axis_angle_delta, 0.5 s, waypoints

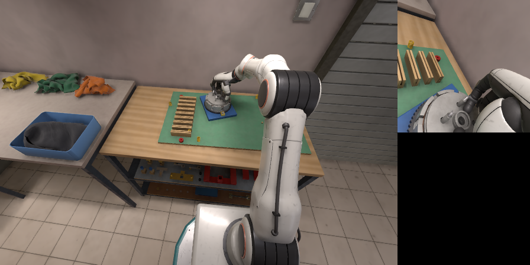R 787 112 848, 1 4 -100, 77 63 4, 18, tips 27 39 155, 25 92 157, 9 64 88, -14 61 79, -31 59 72. Base. Head 5 52. Camera 17 164 1466, 62 6 -78, 9 -100 0

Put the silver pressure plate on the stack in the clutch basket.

position: 0.0 -0.2 -0.1; rotation: 0.83 0.52 0.21 0.3; gripper: 2.9; thumb: -0.5 -0.9 0.0; index: -0.1 0.7 -0.1; middle: 0.0 -0.3 1.8; ring: 0.0 -0.4 1.0; little: 0.1 -0.3 0.8
base: 0.0 -0.1 0.0
